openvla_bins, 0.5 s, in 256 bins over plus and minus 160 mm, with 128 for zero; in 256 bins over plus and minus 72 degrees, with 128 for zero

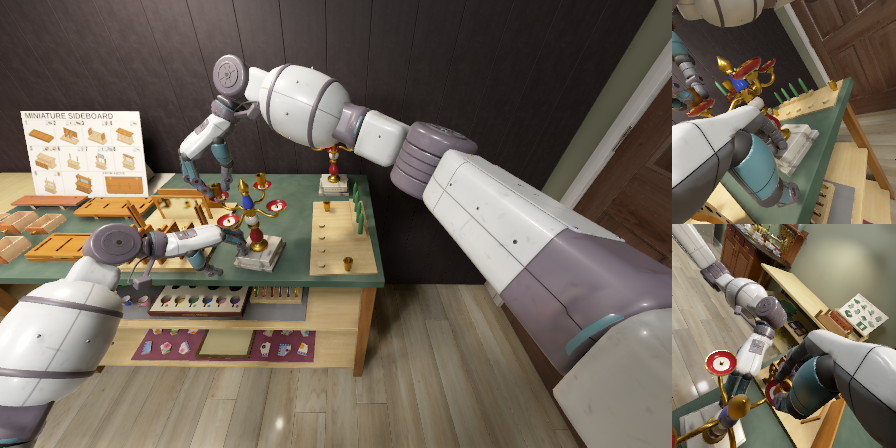R -305 -95 637, -1 77 64, -88 29 -37, 17, tips 22 38 154, 34 76 155, 9 76 155. L -294 100 694, 26 56 79, -69 68 -26, 61, tips 22 -17 153, 30 -99 155, 6 -99 154. Base. Head -24 40. Camera 560, 0 -77 -64

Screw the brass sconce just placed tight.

128 128 127 128 168 160 0 130 146 123 127 119 125 127 123 125 128 128 128 128 128 128 123 128 128 128 128 128 128 128 128 128 128 128 128 128 128
